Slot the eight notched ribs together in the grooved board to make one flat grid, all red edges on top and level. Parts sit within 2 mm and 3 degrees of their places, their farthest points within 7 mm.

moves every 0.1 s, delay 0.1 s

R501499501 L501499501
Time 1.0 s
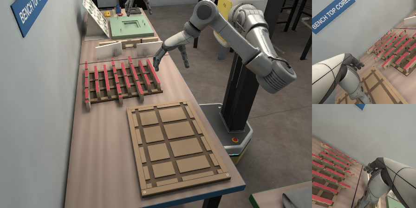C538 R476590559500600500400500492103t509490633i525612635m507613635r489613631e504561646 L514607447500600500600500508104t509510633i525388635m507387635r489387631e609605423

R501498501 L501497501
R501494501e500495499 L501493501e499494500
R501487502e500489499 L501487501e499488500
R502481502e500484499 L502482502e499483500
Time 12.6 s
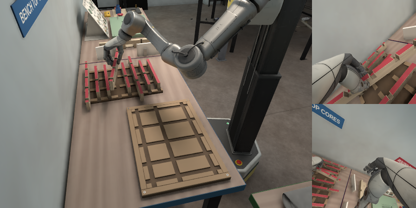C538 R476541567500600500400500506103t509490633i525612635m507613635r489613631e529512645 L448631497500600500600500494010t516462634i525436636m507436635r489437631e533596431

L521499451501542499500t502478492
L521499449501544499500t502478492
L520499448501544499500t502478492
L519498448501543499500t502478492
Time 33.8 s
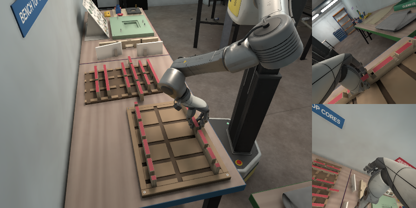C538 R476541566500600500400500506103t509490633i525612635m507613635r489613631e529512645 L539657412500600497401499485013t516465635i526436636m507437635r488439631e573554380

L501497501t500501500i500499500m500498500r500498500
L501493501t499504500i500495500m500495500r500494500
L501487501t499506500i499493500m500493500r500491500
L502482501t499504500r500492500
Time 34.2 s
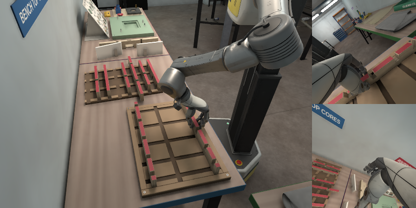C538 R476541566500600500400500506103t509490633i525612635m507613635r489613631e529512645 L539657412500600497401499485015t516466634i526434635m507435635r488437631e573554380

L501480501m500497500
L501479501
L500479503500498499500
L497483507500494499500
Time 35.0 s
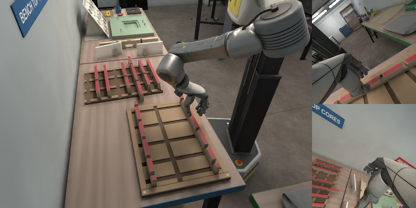C538 R476541566500600500400500506103t509490633i525612635m507613635r489613631e529512645 L536644417501600497405500470026t515471634i525428635m507428635r488427631e573546379

L478499545501464501500e491511504
L475499549501460501500e491509504
L474499551501458501500
L473499553501456501500
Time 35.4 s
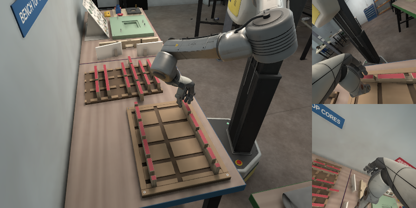C538 R476541566500600500400500506103t509490633i525612635m507613635r489613631e529512645 L527644435502600497432499427026t515471634i525428635m507428635r488427631e569551381

L473499553501456501500
L474499552501457502500
L475499551500458502500
L476499553501458502500e501542511
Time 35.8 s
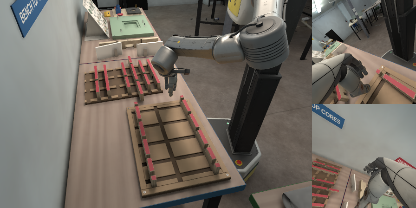C538 R476541566500600500400500506103t509490633i525612635m507613635r489613631e529512645 L515644457503600498490498401026t515471634i525428635m507428635r488427631e568556382

L475499555501458503500e508568520
L474499555501456503500e509585533
L473499554500455503500e504589549
L473498553500455503500e497587565
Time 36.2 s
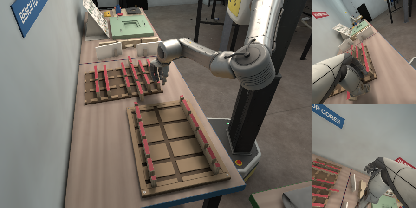C538 R476541566500600500400500506103t509490633i525612635m507613635r489613631e529512645 L503644480503600500550498413026t515471634i525428635m507428635r488427631e569581391

L473498554499456503500
L473500554499457502500
L474501552499458502500
L477502547498461502500
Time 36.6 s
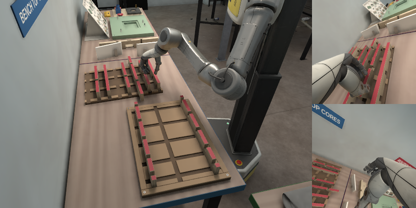C538 R476541566500600500400500506103t509490633i525612635m507613635r489613631e529512645 L491644502502600501592498461026t515471634i525428635m507428635r488427631e564613422

L481504541498467502500
L486505533498474502500
L490505523499481501500
L494505514499488501500
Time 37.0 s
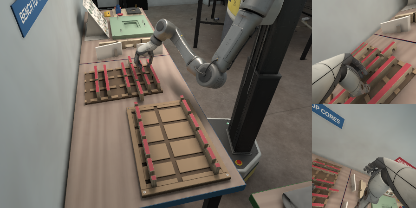C538 R476541567500600500400500506103t509490633i525612635m507613635r489613631e529512645 L482647519501600500600499510026t515471634i525428635m507428635r488427631e558624454

L497504507499494501500e495498512
L500502502500497501500
hold
L501500499
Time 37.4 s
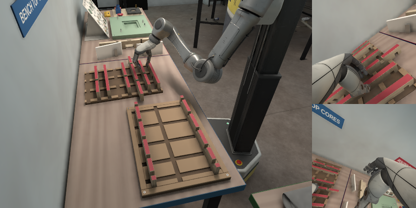C538 R476541567500600500400500506103t509490633i525612635m507613635r489613631e529512645 L480648523500600500598500522026t515471634i525428635m507428635r488427631e556624462

hold
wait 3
L501499498
hold
hold
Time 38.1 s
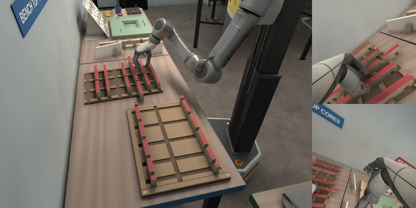C538 R476541567500600500400500506103t509490633i525612635m507613635r489613631e529512645 L480649523500600500598500522026t515471634i525428635m507428635r488427631e557624461

hold
L501502499
L500505498t500497500i500501500m500501500r500501500
L500509498t500498500m500500501r500503500
L500512499500501500500t501493499i500503500m500501500r500506500
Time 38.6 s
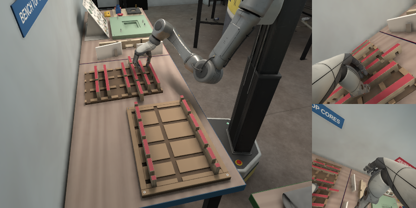C538 R476541567500600500400500506103t509490633i525612635m507613635r489613631e529512645 L480650523500600500598500522026t515470634i525428635m507429635r488428631e557624461

L501513499t500499500i500501500m500501500r500501500
L501513499t501497500i500504500m500505500r500502500
L501510499t500498501i500505500m500505500r500505500
L501505500t501497500m500505500r500505500
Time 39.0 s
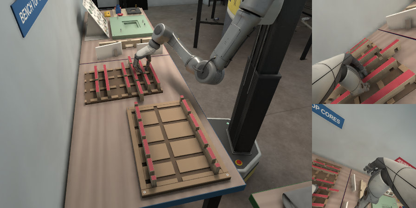C538 R476541567500600500400500506103t509490633i525612635m507613635r489613631e529512645 L480656523500600500598500521020t516467634i525430635m507431635r488431631e559625460

L501502499t501496500i500505500m500506500r500505500
L501501499t501495500i500505500m500505500r500505500
Lt500499500i500501500m500501500r500505500
Lt501490496i499504498m500502498r500501499
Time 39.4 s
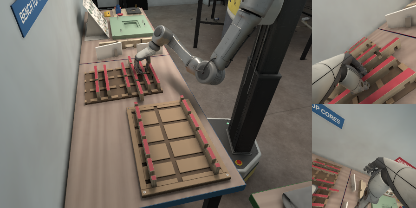C538 R476541567500600500400500506103t509490633i525612635m507613635r489613631e529512645 L479657523500600500598500521012t516465635i525436636m507437636r488437632e559625460

Lt502481493i498508496m500504497r500503499
Lt502477491i498510496m500505497
Lt502479493
L501496500t502479493r500504498
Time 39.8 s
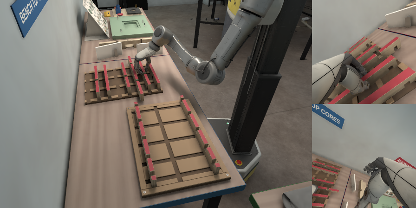C538 R476541567500600500400500506103t509490633i525612635m507613635r489613631e529512645 L480657523500600500598500521010t516463634i524437635m507437635r488438632e559625460

L501491500t502479493
L501483499t502480493m499506498
L501476499t502480493e490496501
L501471500t502480493e487495502
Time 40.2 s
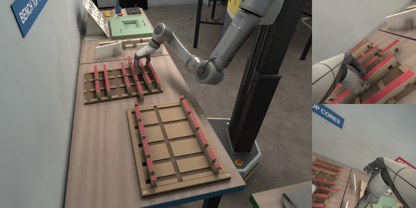C538 R476541567500600500400500506103t509490633i525612635m507613635r489613631e529512645 L480653523500600500598500521010t516463634i524436635m506437635r488438631e559625461

L502469498500501500500t501480492i499511496r501503499e488494501
L505469489500506500500t501480492e492494489
L509472477499513500500t501480492e498493471
L516478460500524500500t501480493e508490443
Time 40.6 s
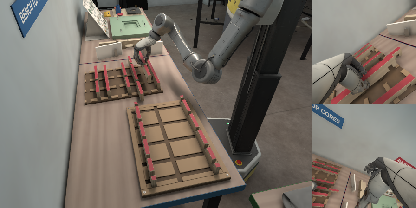C538 R476541567500600500400500506103t509490633i525612635m507613635r489613631e529512645 L481640520500600500599500515010t516463634i525436635m506437635r489438631e555623459

L522484445500534499500t501480493
L526491435500540499500t501480493
L527496432500542500500t501480493
L528499432500543500500t501480493
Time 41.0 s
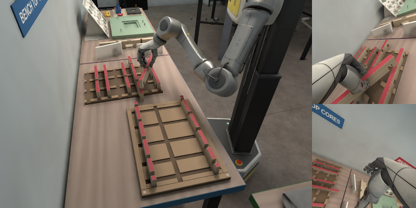C538 R476541566500600500400500506103t509490633i525612635m507613635r489613631e529512645 L490635496500600499594500465010t516463634i525436635m506437635r489438631e563616427

L528500433500543499500t501480493
L527501434500542499500t501480493
L526503434500541500500t501480493
L523506440501536500500t501480493
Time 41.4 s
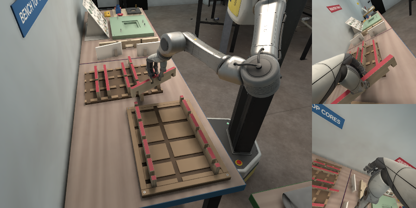C538 R476541566500600500400500506103t509490633i525612635m507613635r489613631e529512645 L502636468499600498554499416010t516463634i525436635m506437635r489438631e577585390

L519509449501530499500t501480493
L512509467500520499500t501480493m500505498
L506509483500510500500t501480493
L503508494500504500500t501480493
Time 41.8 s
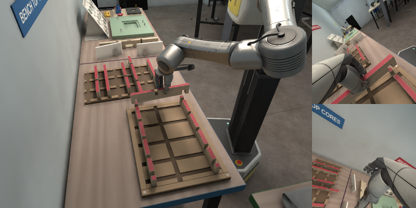C538 R476541566500600500400500506103t509490633i525612635m507613635r489613631e529512645 L508640450498600500518500402010t516463634i525436635m506437635r489438631e580561380

L502505498t501480493
L501501500t501480493
Lt501480493i499510497
L501499501t501480493
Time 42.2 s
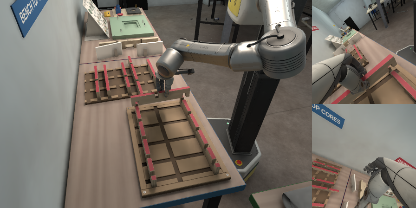C538 R476541566500600500400500506103t509490633i525612635m507613635r489613631e529512645 L509642449499600500516500401010t516463634i525436635m506437635r489438631e580561380

Lt500480493
Lt500480492
Lt500480492
Lt500480493
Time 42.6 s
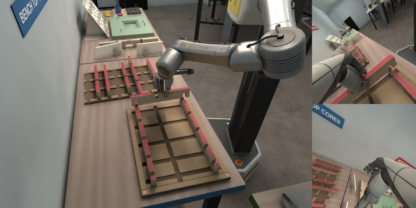C538 R476541566500600500400500506103t509490633i525612635m507613635r489613631e529512645 L509642449499600500517500401010t516462634i525436635m506437635r489438631e580562380

Lt500480493
L501498502t500480493
L501498503t500480493
Lt500480493
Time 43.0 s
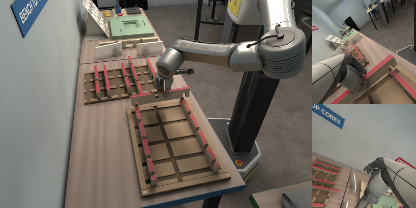C538 R476541566500600500400500506103t509490633i525612635m507613635r489613631e529512645 L509642449499600500517500401010t516463634i525436635m506437635r489438631e580562380

Lt500480493
Lt500480493
Lt500480493r500504498
Lt500480493
L501499500500501501500t500480493
L501501500501502501500t500480493r500503499
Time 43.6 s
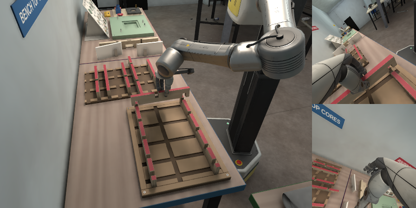C538 R476541566500600500400500506103t509490633i525612635m507613635r489613631e529512645 L509642449499600500517500401010t516463634i525436635m506437635r489438631e580562380

L500504500502502501500t500480493
L500508500t500480493
L501510500t500480493
L502510501t500480493
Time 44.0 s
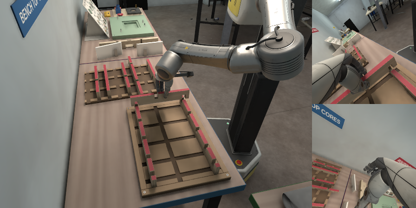C538 R476541566500600500400500506103t509490633i525612635m507613635r489613631e529512645 L508645449498600502514502401010t516463634i525436635m506437635r489438631e580564380

L502511501t500481493
L502513500t500481493
L501510499t500481493
L501507498t500481493
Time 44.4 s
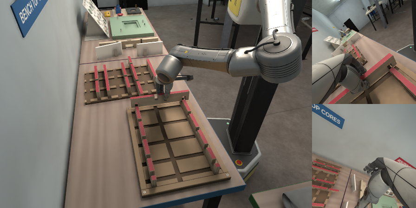C538 R476541566500600500400500506103t509490633i525612635m507613635r489613631e529512645 L508648449497600502514502401010t516462634i525436635m506437635r489438631e580566381

L501506498t500481493i498511496
L501505499t500481493
L500505500t500481493
L500501502t500481493
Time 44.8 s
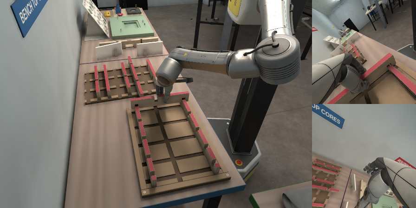C538 R476541566500600500400500506103t509490633i525612635m507613635r489613631e529512645 L508651449497600502514502401010t516462634i525436635m506437635r489438631e580568382

L500499504t500481493
L502500504t500481493
L504500501t500481493
L503501499t500481493
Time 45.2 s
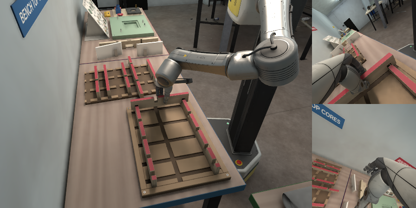C538 R476541566500600500400500506103t509490633i525612635m507613635r489613631e529512645 L508652449497600502514502401010t516463634i525436635m506437635r489438631e580569382

L502501498t500481493
L500502499t500481493
L499503500t499481493
L500506502t499481493
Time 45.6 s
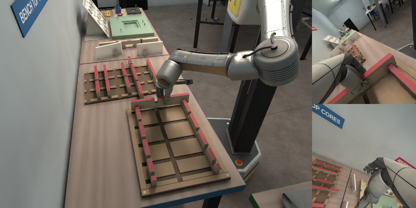C538 R476541566500600500400500506103t509490633i525612635m507613635r489613631e529512645 L508653449497600502514502401010t516462634i525436635m506437635r489438631e580569382

L502509502t499481493r499504498
L502510502t499481493
L501509501t499481493
L501506500t499481493r500503499
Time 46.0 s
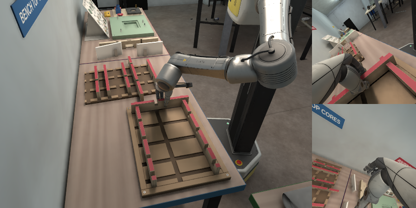C538 R476541566500600500400500506103t509490633i525612635m507613635r489613631e529512645 L508657449498600502514502401010t516463634i525436635m506437635r488438631e580572383

Lt499481493i499510496
Lt499481493
Lt499481493
Lt499481493
L501500501t500476491i498513495m500507497
L501501501t500475490i498514495
L501503501t500474490m500508497
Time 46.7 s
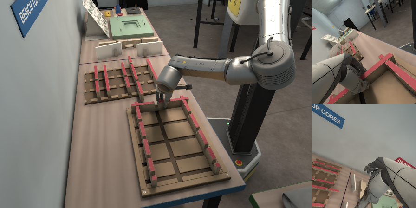C538 R476541566500600500400500506103t509490633i525612635m507613635r489613631e529512645 L508659449497600502514502401009t516462634i525436635m507437635r488438631e580573384

L501505501t500474490i498514495
L501507501t500474490r501504499
L501508500t500474490m499507497
L501508500500500500500t500474489
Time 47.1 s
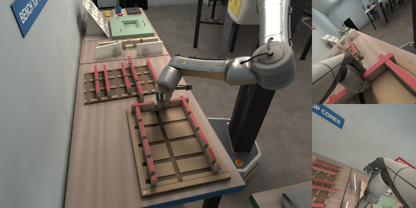C538 R476541566500600500400500506103t509490633i525612635m507613635r489613631e529512645 L508659449497600502514502401009t516463634i525437635m507437635r488438631e580574384

Lt500474490r500504498
Lt500474490
Lt500474490
Lt500474490
Lt500474490r500503499
Lt500474490
Lt499486496i499507498m500504499r500502499
Lt500501500i500501500m500501500r500501500
L501503501i500499500m500499500r500499500
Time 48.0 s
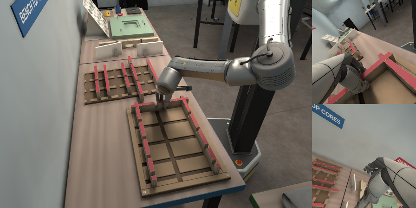C538 R476541566500600500400500506103t509490633i525612635m507613635r489613631e529512645 L508660449497600502514502401010t516463634i526436635m506437635r488438631e580574384

L501501500
L502495500t500500499i500499500m500499500r500498500
L502488501i500499500m500499500
L501483501t499504500i500496500m500495500r500495500
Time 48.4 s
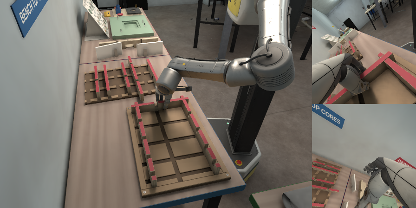C538 R476541566500600500400500506103t509490633i525612635m507613635r489613631e529512645 L508660449497600502514502401014t516465634i526434636m506435636r488436631e580574384

L501480501t499507500i499493499m500492499r500492500
L499479503500499500500t499505501i499495500m500494500
L497479506500497500500r500496500
L490483515500490500500
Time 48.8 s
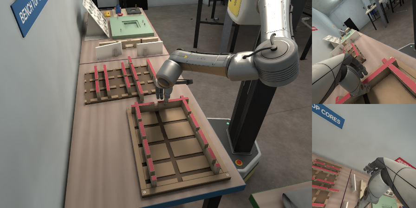C538 R476541566500600500400500506103t509490633i525612635m507613635r489613631e529512645 L508651449497600502515502401026t515471634i525428635m506428635r488429631e580569382

L480490528500481499500
L470495541500473499500e488542520
L462497551499466500500e487564534
L458498556500462501500e483576551
